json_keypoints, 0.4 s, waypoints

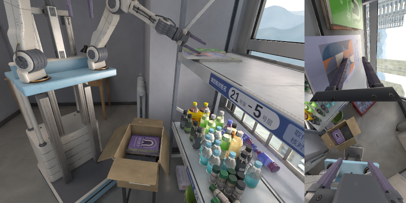R 526 -13 1509, 0 0 -100, 0 -100 0, 80. L 876 470 1371, 66 63 -41, 30 29 91, 43. Camera 1242 -384 1458, -58 69 -43, 76 65 2
{"right": {"points": [526.3, -12.5, 1629.5, 526.2, 37.5, 1509.4, 526.3, -62.5, 1509.5]}, "left": {"points": [796.7, 394.7, 1421.1, 885.3, 478.9, 1400.0, 866.6, 460.9, 1343.0]}}

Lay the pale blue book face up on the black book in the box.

{"right": {"points": [526.3, -12.5, 1629.6, 526.3, 37.5, 1509.6, 526.4, -62.5, 1509.6]}, "left": {"points": [793.6, 392.1, 1421.3, 882.3, 476.3, 1399.4, 862.7, 457.5, 1341.4]}}
